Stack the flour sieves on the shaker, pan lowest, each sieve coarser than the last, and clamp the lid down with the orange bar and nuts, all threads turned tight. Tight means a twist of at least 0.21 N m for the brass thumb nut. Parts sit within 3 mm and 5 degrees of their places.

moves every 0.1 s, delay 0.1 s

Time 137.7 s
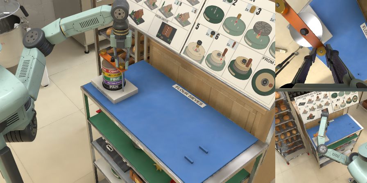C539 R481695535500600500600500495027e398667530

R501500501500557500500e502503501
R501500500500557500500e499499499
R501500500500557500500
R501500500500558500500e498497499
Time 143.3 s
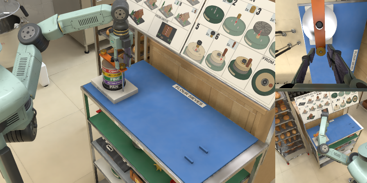C539 R482695535500600500576500565037e395658526

R500500500500467500500
hold
R500500500500498500500
R500500500500500500463
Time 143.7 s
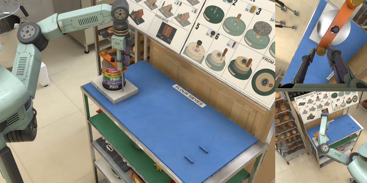C539 R482695535500600500536500593037e395658526

hold
R500500500
hold
hold
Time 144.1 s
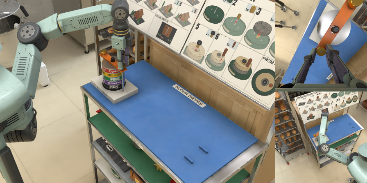C539 R482695535500600500536500593029e395658526

hold
hold
hold
R501500500500523500500
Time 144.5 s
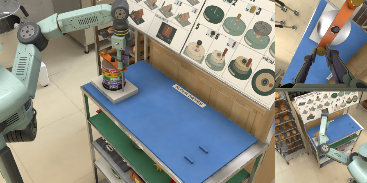C539 R481695535500600500536500593028e395658526

R501500500500546500500
R501500500500556500500
R501500500499556500500
R501500500499557500500
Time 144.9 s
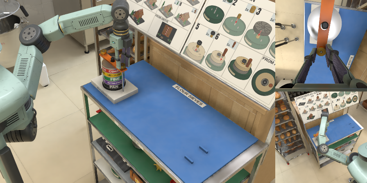C539 R481695535499600500571500570027e396662528

R501500500499558500500e506519508
R501500500500558499500e503512505
R501500500500557499500e500503501
R501500499500557500500
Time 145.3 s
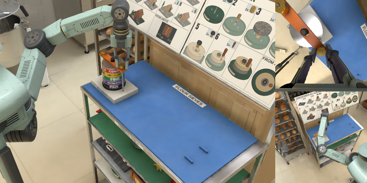C539 R481695536499600500600501496027e398668530

R500500499500556500500e500500500
R500500499500556500500
R500500499500556500500e499497499
R500500499500557500500e499497499
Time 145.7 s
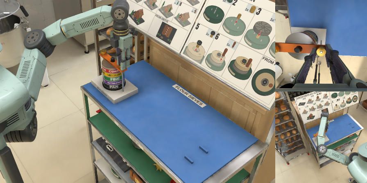C539 R482695536500600500557500418027e398669531

R500500500500556500500e499500500
R500500500500556501500e500498499
R500500500500556501500
R500501500500557500500e501502501
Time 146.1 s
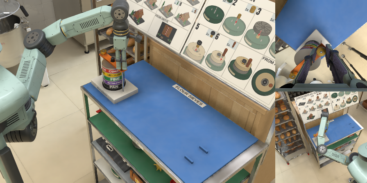C539 R482695535500600500478500402027e398668530

R499501500500557500500e499502501
R499501500500556500500e500502501
R500501500500556500500e499498499
R500501501500557500500
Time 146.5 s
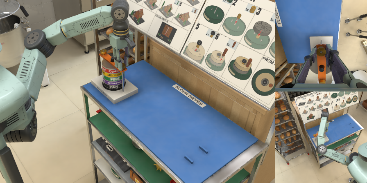C539 R482695535500600500414500450027e398669531

R500501501500557500500e499497499
R500501501500557500500
R500501501500556500500e499498499
R500501501501556500500e500498499
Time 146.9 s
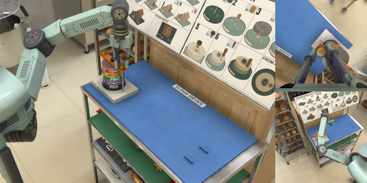C539 R482695535500600500402500520027e398668531

R500501501501557500500
R501501501500557500500
R501501501500552500500
R501501501500533500500
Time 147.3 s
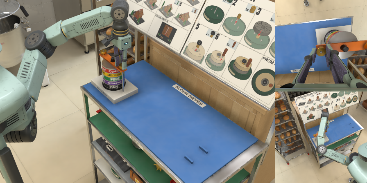C539 R481695535500600500457500590027e399671531

R501500501500513500500
hold
hold
R501500501500499499510
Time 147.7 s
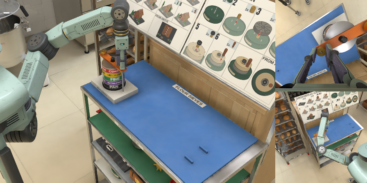C539 R481695535499600500487500599027e400673532

hold
hold
hold
R500500499500496500500
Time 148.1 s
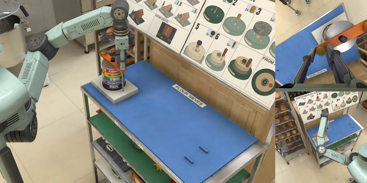C539 R482695536500600500486500599034e400673532

R500500499500477500500
R500500500500456500500
R500500500500445500500e494485495
R500500500500444500500
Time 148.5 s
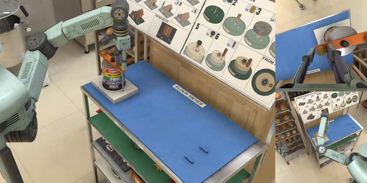C539 R482695535500600500455500590037e399671532

R500500500500443500500
R500500500500443500500
R500500500500443500500
R499500500500443500500e494481491
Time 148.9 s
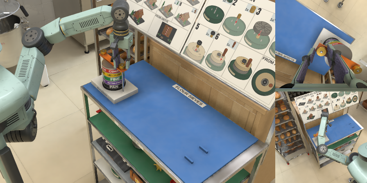C539 R482695535500600500404500528037e397664529

R500500500500445500500e496489494
R500499500500444500500e499496498
R500500500500443500500e500501500
R500500500500443500500e500500500
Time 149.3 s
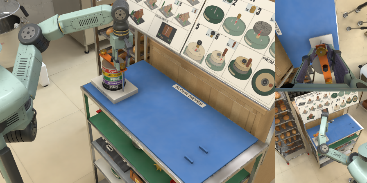C539 R482695535500600500414500448037e396660527

R500500500500443499500e499501501
R500500500500443499500e499499500
R500500500500444500500e500501500
R500500500500444500500e501500500
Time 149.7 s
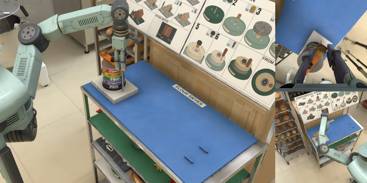C539 R482695535500600500480500402037e395660527

R500500500500443500500e499500500
R499500500500443500500e500499500
R500500500500444500500e501501500
R500500500500444500500e500500500
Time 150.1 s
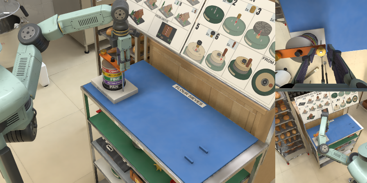C539 R482695535500600500559500419037e395660527

R500500500500443500500e500500500
R500500500500444500500e500499500
R500500500500444500500e500497498
R500500500500443500500e500499499
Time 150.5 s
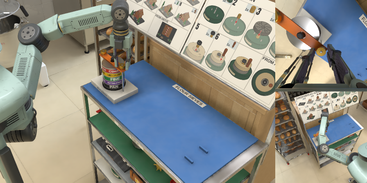C539 R482695535500600500597500478037e395660527

R500500500500444500500e501503502
R500500500500443500500e501502501
R500500500500443500500
R500500500500447500500
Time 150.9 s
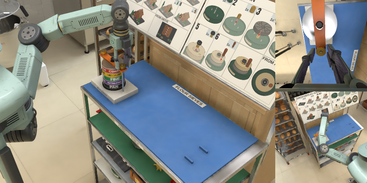C539 R482695535500600500583500556037e395660527

R500499500500466500500
hold
hold
R500500500500500499463
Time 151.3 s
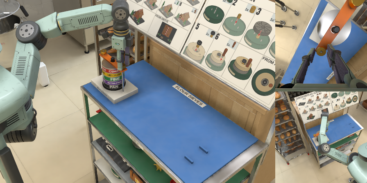C539 R482695535500600500535500594037e395655524

R500500500
hold
hold
hold
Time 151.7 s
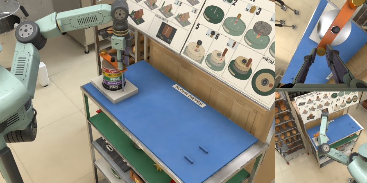C539 R481695535500600500535500594028e394656524

hold
hold
hold
R501500501500524500500
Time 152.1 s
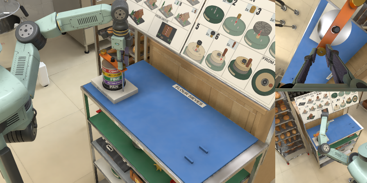C539 R481695535500600500535500594027e394656524

R501500501500547500500
R501500501500557500500
R501500501500556500500e507520511
R501500501500558500500
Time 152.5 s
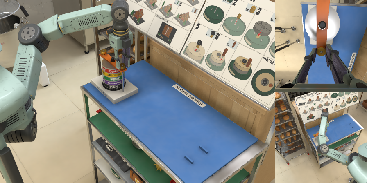C539 R481695535500600500583500555027e395660527

R501500500500558500500
R501500500500557500500
R501500500500558500500
R501500500500558500500e501503501
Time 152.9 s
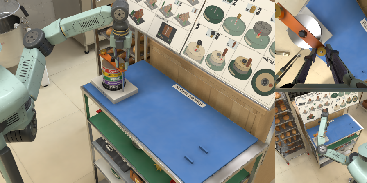C539 R481695535500600500597500475027e398667530

R501500500500558500500
R501500500500559500500e499497499
R501500500500557500500
R501500499500558500500e499498499
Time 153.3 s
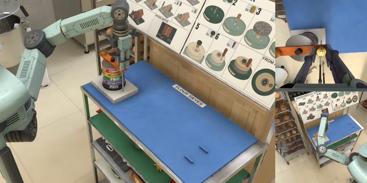C539 R481695536500600500547500412027e398668531

R501500499500558500500e499498499
R500500499500557500500e500500500
R500500499500557500500e498498499
R500500499500558500500
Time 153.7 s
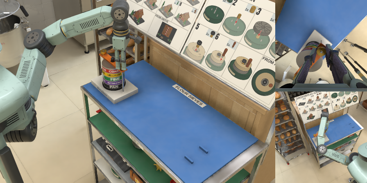C539 R482695536500600500465500406027e398668531

R500500499500557500500e501502501
R500500500500558500500e499500500
R500500500500557500500e500501500
R500500500500557500500e500500500
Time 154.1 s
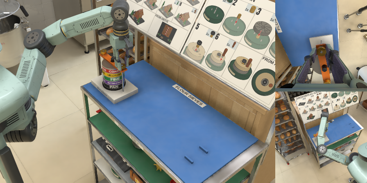C539 R482695535500600500408500461027e398668531

R500500500500556500500
R500500500500547500500e501502501
R500500500500537500500e498495498
R500500500500531500500
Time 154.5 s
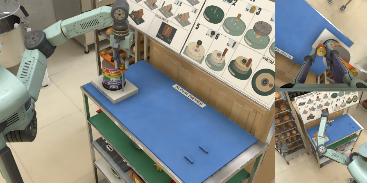C539 R482695535500600500405500533028e399669531

R500500501500529500500
R500500501500529500500
R501500501501529500500e502503501
R501500501501529500500e499495498
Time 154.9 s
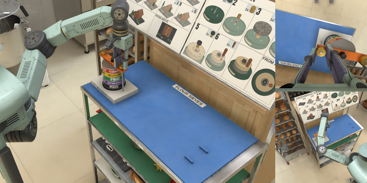C539 R481695535500600499423500564027e399670531

R501500501501528499500e497492497
R501500501501518499500
hold
hold
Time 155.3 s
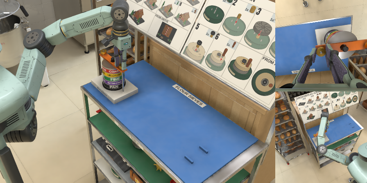C539 R481695535500600500450500587027e398668531

R502500501500501500510
hold
hold
hold
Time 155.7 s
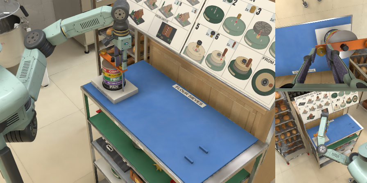C539 R482695535499600499452500588034e398668531

R500500500501496499500
R500500500501478499500
R500500500500458500500
R499500500499448500500
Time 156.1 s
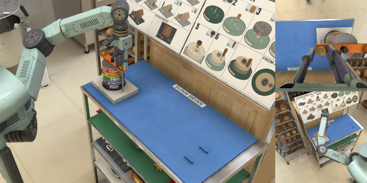C539 R482695535500600500434500575037e398667530

R499500500500446500500
R500500500500446500500e494482491
R501500500500446500500
R500500500500445500500e498495497
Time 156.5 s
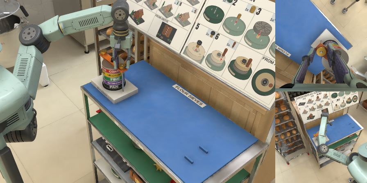C539 R482695535500600500401500517037e396661527

R499500500500446500500e499501501
R500500500500446500500e500504502
R500500500500445500500e500500500
R500500500500446500500e500502501
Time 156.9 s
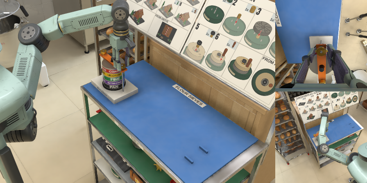C539 R482695535500600500425500434037e395660527

R500500500500446500500
R500500500500446500500e499500500
R500500500500445500500e499500500
R500500500500447500500e500504502
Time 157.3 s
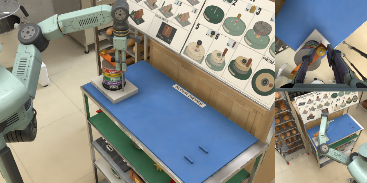C539 R482695535500600500486500401037e395659526

R500498500500449500505
R500489500500465500500
R497480504500482500500
R487481516500487500500
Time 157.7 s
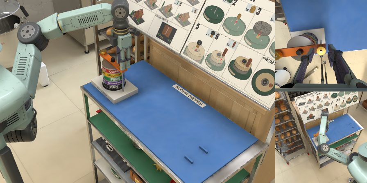C539 R482692536500600500553500415042e395658525

R477488530500485500500
R470495540500483500500
R467498544500482500500
R466500544500483500500
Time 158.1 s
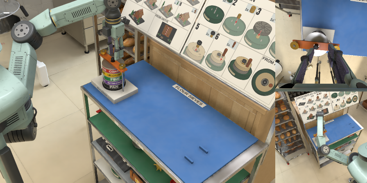C539 R471688549500600500571500430042e390655524

R469502540501484500500
R476507531501486501500
R486513519500490501500
R494517509500494500500
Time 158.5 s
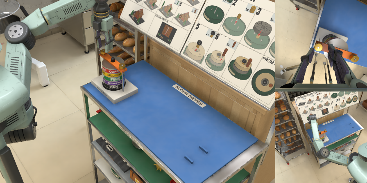C539 R460690563500600500585500447042e384656524

R498518503501496500500
R500511499
R501504499
hold
